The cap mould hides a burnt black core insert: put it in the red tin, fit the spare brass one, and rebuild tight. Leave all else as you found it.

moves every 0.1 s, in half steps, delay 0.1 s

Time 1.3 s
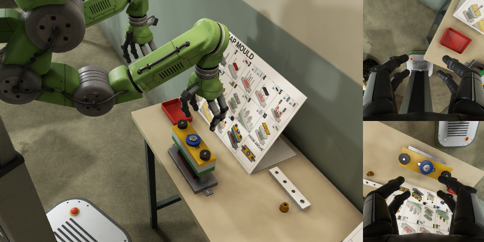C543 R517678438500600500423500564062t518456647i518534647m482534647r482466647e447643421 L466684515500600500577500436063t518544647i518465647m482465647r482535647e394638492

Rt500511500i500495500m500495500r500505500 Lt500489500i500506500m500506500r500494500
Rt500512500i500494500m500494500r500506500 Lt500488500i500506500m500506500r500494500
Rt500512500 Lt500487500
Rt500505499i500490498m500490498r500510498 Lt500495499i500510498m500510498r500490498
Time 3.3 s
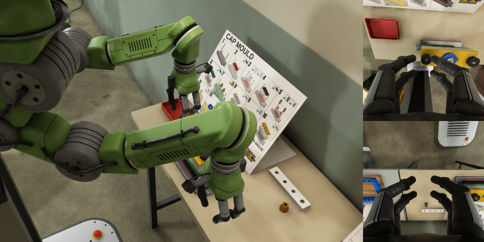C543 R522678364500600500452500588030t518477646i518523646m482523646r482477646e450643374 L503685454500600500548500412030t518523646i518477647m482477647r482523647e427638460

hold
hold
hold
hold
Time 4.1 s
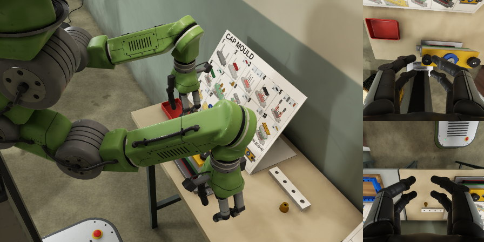C543 R522678365500600500455500589030t518477646i518523646m482523646r482477646e450643374 L503685454500600500551500414030t518523646i518477647m482477647r482523647e428639459

R493508563500584500500 L495510485500466498500
R493510583500590500500 L497502495500488500500
R491514602500594500500
R492516614500596498500
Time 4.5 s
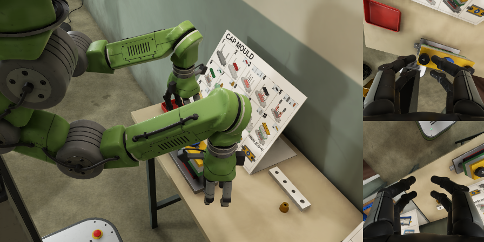C543 R521680380500600499518501598030t518477646i518523646m482523646r482477646e449646377 L502687451500600500568500426030t518523646i518477647m482477647r482523647e427641458

R491516621502598498500
R491516619504598499500
R490516606504596499500
R493512592502594500500
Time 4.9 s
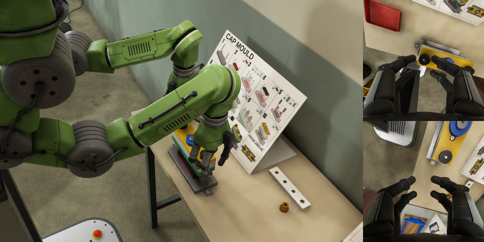C543 R519685406500600499579501561030t518477646i518523646m482523646r482477646e453650381 L503687451500600500567500426030t518523646i518477647m482477647r482523647e427641458

R493508573502588500500
R495506552502576500500
R496502528504546499500
hold
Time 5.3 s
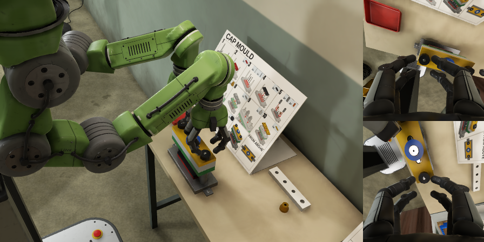C543 R518687420499600499600501505030t518477646i518523646m482523646r482477646e456652385 L503687451500600500567500426030t518523646i518477647m482477647r482523647e427641458

R498498498502502500500
hold
R498500500500504500500t500501500i500498500m500498500r500502500 L498502500500502500500t500499500i500502500m500502500r500498500
R498510500500520498500t500504499i500495499m500495499r500505499e496504501 L498512500500508500500t500497500i500505499m500505499r500495499
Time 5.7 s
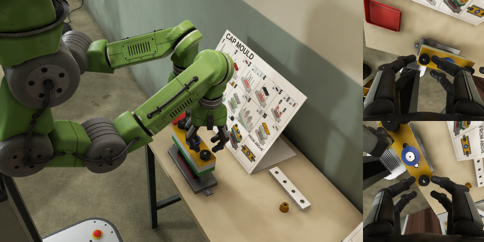C543 R518687420499600500600501501030t518477646i518523646m482523646r482477646e456652385 L502687451500600500567500426030t518523646i518477647m482477647r482523647e427641459

R500524498500538498500t500501500i500499500m500499500r500501500e495514497 L498524498500516500500t500499500i500501500m500501500r500499500e500504500
R500534498500548500500t500504499i500494499m500494499r500506499e498510498 L497532497500520498500e496514501
R498534498500550500500t500499501i500501501m500501501r500499501 L498534498500522498500
R496530499500550498500 L498530498500522500500
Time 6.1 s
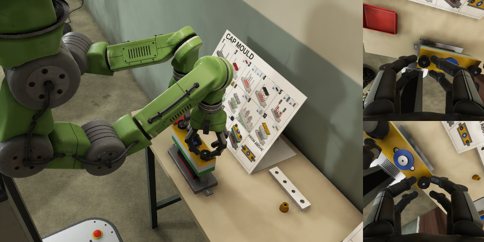C543 R519693420499600500596501472023t518480646i518519646m482519646r482481646e455655384 L503693451500600500557500418026t518522646i518479646m482479646r482521646e427643458

R498522500500546498500t500501501i500500501m500500501r500500501 L498524498500518500500t500498500i500502500m500502500r500498500
R498512500500526500500t500505500i500496500m500496500r500504500 L498512500500510498500t500492500i500505500m500505500r500495500
Ri500495500m500495500r500505500 Lt500496500
Rt500505500i500495500m500495500r500505500 Lt500495500i500505500m500505500r500495500
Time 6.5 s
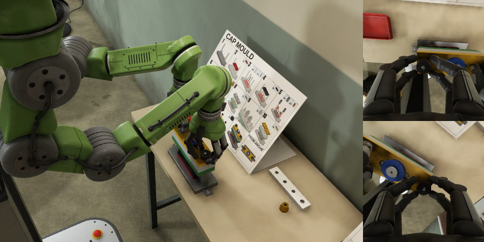C543 R519697420500600500586500448019t518482647i518518647m482518647r482482647e455658384 L503697451500600500548500412019t518517646i518481646m482481646r482519646e426645458

Rt500505500i500495500m500495500r500505500 L496498501500498500500t500496500i500505500m500505500r500495500
Rt500504499i500494498m500494498r500506498 Lt500498500i500502500m500502500r500498500
R498500500500498500500t500510495i500484493m500484493r500516493 L498500500500498500500t500493497i500510496m500510496r500490496
Rt500511495i500483492m500482492r500517492 L498500500500498500500t500488494i500517492m500517492r500483492
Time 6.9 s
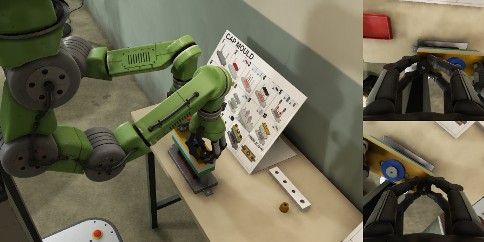C543 R518697420500600500586500449010t518488646i518513646m482513646r482487646e455659384 L503697451500600500549500413012t518514647i518486646m482486646r482514646e426645458

R498498500500490498500t500509496i500485494m500485494r500514494 L496498501500490500500t500490496i500514494m500514494r500486494
R498496500500450498500t500510495i500484492m500483492r500517492 L496498501500452500500t500490496i500515494m500515494r500485494
R496496501500410500500 L498496500500410500500t500488495i500517492m500516493r500483492
R496496501500390500500t499510496i500484493r500518492 L498496500500390500500t499488494i500517491m500517491r500482491
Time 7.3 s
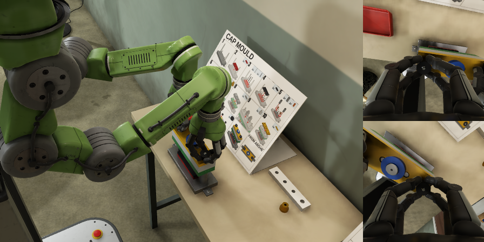C543 R519697420500600499596500473003t519491645i518510645m482509645r482490645e454657384 L503697451500600500570500428004t519510645i518490645m482491644r482510645e426646458

R496496501500386500500m500485493r500516492 L498496500500386500500i500518491m500517491r500481491
R496496501500382500500r500516493 L498496500500382500500i500517491r500482491
R496496501500382500500t499508497i500485494m500486494r500514494 L498496500502382500500t499491495i500516492m500515492r500484492
R496496501500384500500t499507497i500487495m500488495r500512495 L498496500502382500500t499491496i500515493m500514493
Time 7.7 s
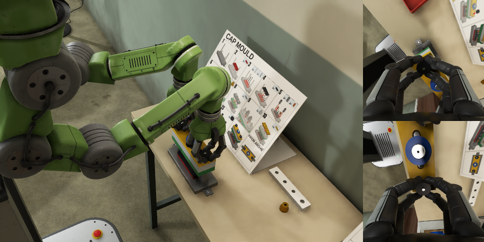C543 R519697420500600500582500557003t519491645i518510645m482509645r482491645e453654383 L503697451500600500600500508002t519509644i518491644m482491644r482510645e427651458

R496496501500382500500t499506498i500489496m500490496r500511496 L497496503500382500500t499492496i500514493r500485493
R496496501500382500500t499504498i500491496m500492497r500509496 L497496503500384500500
R496496501500384500500t499503499i500492497m500494498r500507497 L497496503500384500500m500513494
R496498501500382500500t499502499i500494498m500496498r500505498 L497496503500382500500
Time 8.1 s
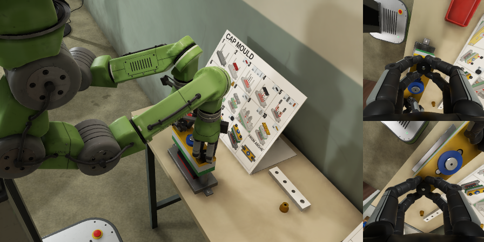C543 R519697420500600500507500600004t519490645i518511646m482510645r482490645e452650383 L503697451500600500557500582003t519509644i518491644m482491644r482510645e428655458

R496498501500382498500t499501499i501496498m501497498r501504498 L497496503500382500500
R496498501500384498500m501498499 L497496503500382500500
R498498500500384500500m501498499r501504498e502494502 L497496503500384500500e506506501
R498498500500382500500t499504499i501492497m501494498r501507497 L496496501500384500500
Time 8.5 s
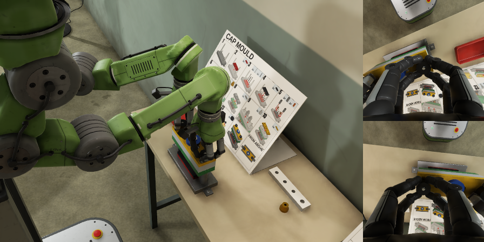C543 R519697420500600501427499568006t519489645i518511645m482511645r482489645e452647383 L503697451500600500471500596003t519509644i518491644m482491644r482510645e429658458

R496496501500382498500t499507497i501488495m501490496r501512495e502500502 L496496501500382500500e500496500
R496496501500382498500t499507497i501486494m501488495r501513495e502506502 L496496501500382500500e500490500
R498498500500382500500i501488495m501490496r501512495 L496496501500382500500r500486493
R498496500500382500500t499505498i501490496m501491496r501510496e504498501 L496496501500382500500e502502502
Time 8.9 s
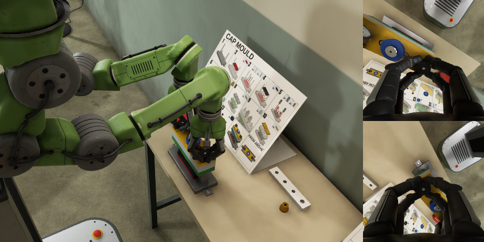C543 R519697420500600500401500486004t519491645i518510645m482510645r482490645e452646383 L503697451500600500407500537003t519509644i518490645m482491644r482509645e429658458

R496496501500390498500t499504498i501492497m501494497r501507497 L496496501500390500500i500513494m500513494r500487494
R496496501500432498500t500501499i500497499m500498499r500502499e500500502 L496496501500432500500t499496498i500508496m500508496r500492496
Rt500499500i500501500m500501500r500499500 Lt499504501i500498500m500498500r500502500
Rt500499500m500501500r500499500 Lt499509502i500491502m500491502r500509502
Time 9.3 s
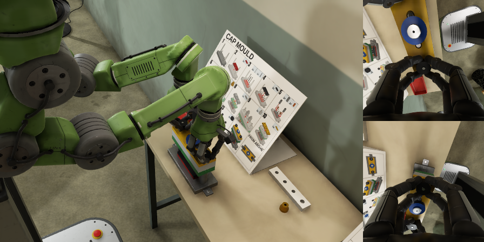C543 R519697420500600500429500430006t519490645i518511646m482510645r482489645e452646383 L503697451500600500403500475004t519510645i518490645m482490645r482510645e430659458

R498498500500510500500t500498500i500502500m500502500r500499500 L496498501500510500500t500509502i500490502m500490502r500510502
R498498500500550500500t500498500i500502500m500502500r500498500 L496498501500550500500t500509502i500491502m500490502r500509502
R498498500500592500500t499495500i500505500m500506500r500495500 L496500501500592500500t500504501i500496501m500495501r500504501
R498498500500612500500t499493501i500507501m500507501r500493501 L496500501500612500500t500501500i500499500m500499500r500501500
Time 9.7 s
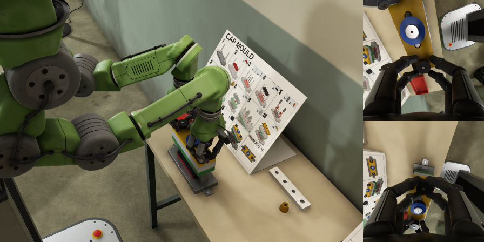C543 R519697420500600500413500451010t519487645i518513646m482513645r482487645e452648383 L503697451500600500400500501024t519520647i518480647m482480647r482520647e429657458

R498498500500616500500t499494501i500508501m500507501r500492501 L498498500498616500500t500499500
R498500500500618500500i500503501m500503501r500496501 L498498500500616500500i500501500r500499500
R496500501500618500500 L498498500500618500500e498478500
R496498501500616500500i500499500 L498500500500618500500
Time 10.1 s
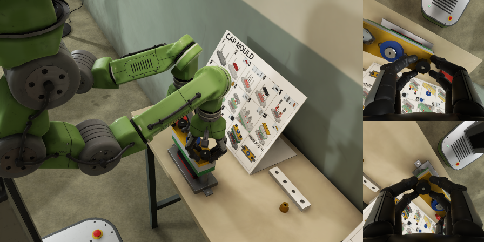C543 R519697420500600500407500536024t518481646i518520647m482520647r482480646e453653383 L503697451500600500437500578024t519520647i518480647m482480647r482520647e428654458

R498498500500616500500 L498500500500618500500
R498500500500616500500 L496500499500616500500
R498498500500616500500e505510503 L498498500500616500500e498494500
R498498500500618500500e502500502 L498498500500616500500
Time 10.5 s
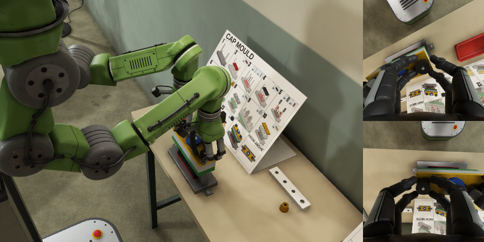C543 R519697420500600500470500595023t518480646i518520647m482519647r482480647e454657384 L503697451500600500522500598023t519520647i518481647m482480647r482519647e428651458

R498500498500618500500 L498498500500616500500
R498498498500618500500 L496500501500618500500
R498498500500616500500 L496500501500618498500
R498498500500616500500 L498498500500616498500
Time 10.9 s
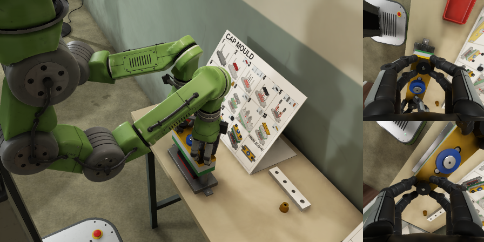C543 R518697420500600500556500583023t518480646i518520647m482519647r482480647e455660384 L503697451500600500590500544023t519520647i518481647m482480647r482519647e427647458

R498500500500616500500 L498498500500616500500
R498498500500616500500 L498498498500616500500
R498498500500616500500t500502500i500497500m500497500r500503500 L498498500500616500500t500496500i500503500m500503500r500497500
R498498500500618500500t500504500i500495500m500495500r500505500 L498498500500618500500t500494500i500505500m500505500r500494500
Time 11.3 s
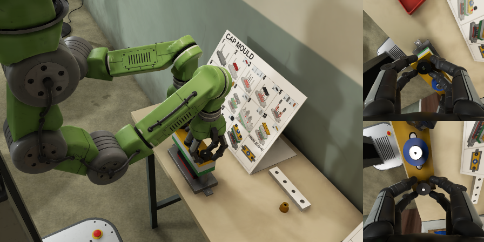C543 R519697420500600500600500509023t518481646i518519647m482519647r482480647e456662385 L503697451500600500591500458023t519520647i518481647m482480647r482519647e426643458

R498498500500608500500t500504500i500495500m500495500r500505500 L496498501500610500500t500494500i500506500
R496498499500566498500t500504500i500495500m500495500r500505500 L496500501500568498500t500495500i500505500m500505500r500495500
R496498499500522498500t500499500i500499499m500499499r500501499 Lt500496498i500505498m500504498r500495498
Rt500505498i500491496m500490496r500509496 L498498500t500491496i500513494m500512495r500486494
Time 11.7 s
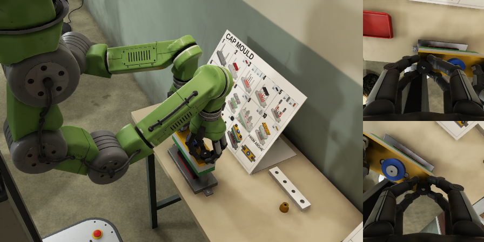C543 R518697420500600499586500449013t518485646i518514647m482514647r482486647e456662385 L503697451500600500548500412010t519513647i518486647m482486646r482514647e426642459

Rt500512494i500481491m500482491r500518491 Lt500488494i500517492m500516493r500481491
Rt500518491i500473486m500474486r500526486 Lt500490496i500514494m500512495r500484493
Rt500518491i500472484m500473485r500526485 Lt499492497i500511496m500509497r500488495
Rt500518491i500473484m500474485r500526485 Lt499495498i500508497m500507498r500491497
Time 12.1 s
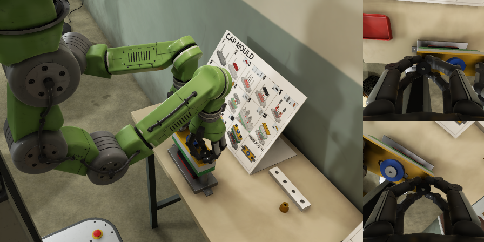C543 R519697419500600499586500449004t519489644i518510645m482509644r482491644e455662385 L503697451500600500548500412004t519510645i518490645m482489645r482511645e426642459

Ri500473485r500525486 Lm500506498
Rt499516492i500474485m500476486r500524487 Lt500496498i500507497m500506498r500492497
Rt499514493i500475486m500477487r500523488 L496494501i500506498m500505498r500493497
Rt499513494i500476488m500478489r500521489 Li500505498m500504498r500494497
R497496503i500478488m500479489r500520489
Rt499512494i500479489m500480490r500520490 Li500507497m500506498r500492497
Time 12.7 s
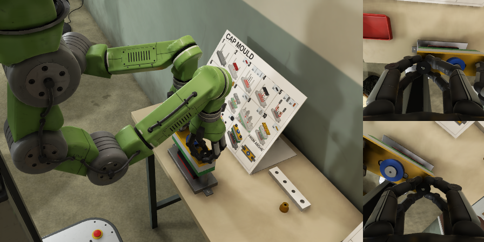C543 R519697419500600499586500449003t519490644i518509645m482508644r482492644e455662385 L503697451500600500548500412006t519511646i518489646m482489645r482511646e426642459

Rt499511495i500480490m500482491r500518491 Lt499494498i500509496m500508497r500490496
R497496503500474500500t499510496i500482491m500484492r500516493 L496496501500474500500t499493498i500510496m500509497r500489496
R497496503500428500500t499509496i500483492m500485492r500515493 L496496501500426500500r500490496
R497496503500396500500t499508496i501484492m501486493r501514493 L496494501500394500500t499494498i500508497m500507497
R497496503500384500500t499507497i501485493m501487494r501513494 L496494501500386500500t500496498i500506498m500505498r500493497
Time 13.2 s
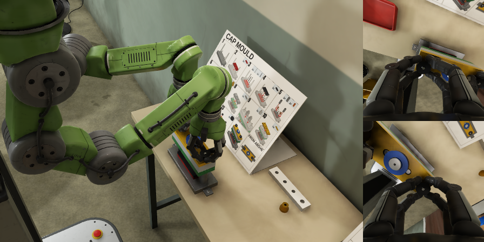C543 R519697420500600500600500493004t519490645i518510645m482508645r482491645e455661385 L503697451500600500583500445006t519511646i518489646m482489645r482511646e426644458

R497496503500382500500i501486494m501489495r501512495 L496496501500384500500t500497499i500504499m500503499r500495499
R496496501500380500500t499506497i501487494m501489495r501512495 L496496501500382500500t500498499i500503499m500502499r500497499
R494498501500380500500i501488494m501490495r501511495 L497496503500382500500t499499499i500502499m500501499r500497499
R496498501500382500500t499506497i501488494r501511495 L497496503500384500500i500501500m500501500r500498499
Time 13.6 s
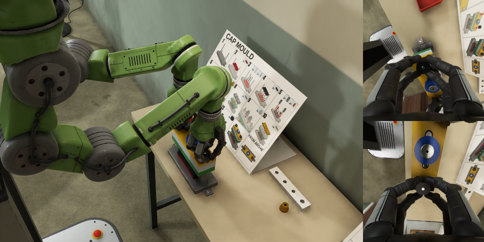C543 R519697420500600500568500574005t519489645i518510645m482508645r482491645e454657384 L503697451500600500595500530007t519511647i518488646m482488646r482512647e427648458

R496498501500382500500i501488495m501491496r501510496 L496496501500384500500t499499500m500501500
R496498501500382500500i501487494m501490495r501512495 L496496501500382500500t500498499i500502499m500502499
R496498501500382500500t499507497i501486493m501489495r501513494 L496496501500382500500i500504498m500503498r500496498
R496498501500384500500i501486493m501489495r501513494 L496498501500384500500t500498499i500502499m500502499r500497499
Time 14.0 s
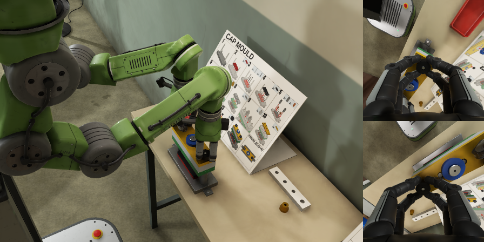C543 R519697420500600501484499599005t519489645i518510645m482508645r482491645e453653383 L503696451500600500536500593007t519512646i518488646m482487646r482512647e428652458

R496496499500384498500i501486493m501489495r501513494 L496496501500384500500i500502499
R496496499500382498500i501486494m501489495r501512495 L496496501500382500500t500497499i500505498m500505498r500495498
R498498500500384500500i501486494m501489495r501513495 L496496501500382500500i500506498m500506498r500494498
R498498500500384500500i501486494m501489495r501513495 L496496501500384500500
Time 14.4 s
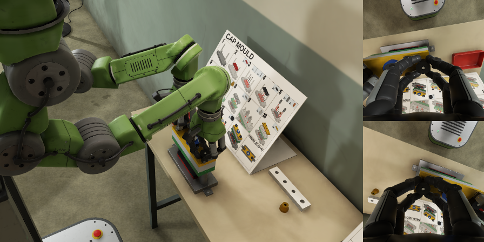C543 R519697420500600501414499550005t519489645i518510645m482508645r482491645e452649383 L503696451500600500450500587007t519511646i518488646m482487646r482511647e429656458

R498496500500382498500i501486493m501489495r501512494 L498496500500384500500i500505498
R498498500500382498500i501486493m501489495r501512494 L498496500500382500500m500505498r500496498
R498498500500384500500i501487494m501489495r501511495e502498502 L496496501500382500500t499499500i500503499m500503499r500497499
R498496500500384500500i501487494m501490495r501511495 L498496500500382500500
